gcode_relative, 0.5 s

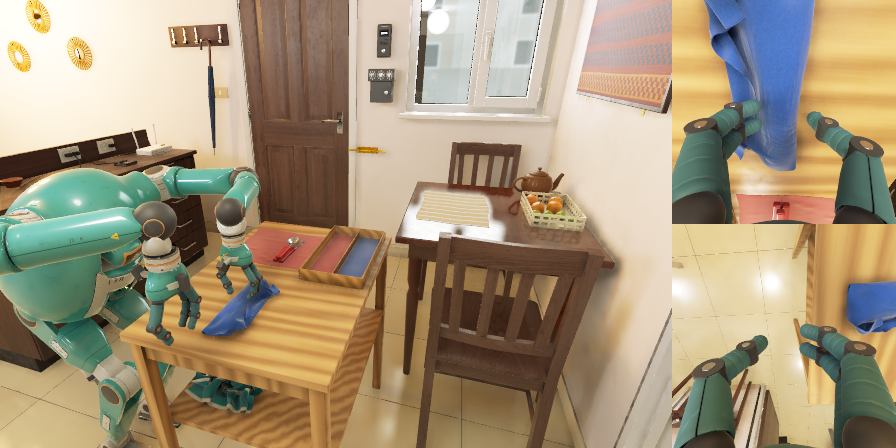R 576 -281 879, -1 0 -100, 1 100 0, 35, tips 0 -27 146, 12 25 146, -12 25 146. L 549 -15 795, 0 0 -100, -100 1 0, 50, tips 0 34 145, 12 -33 146, -12 -33 146. Base. Camera 1064 -749 1356, -28 88 -39, 95 30 -1

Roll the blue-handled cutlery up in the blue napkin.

T2 G91 G1 X0.4 Y0.2 Z-13.4 A0.1 B-0.5 C0.0 S50.4
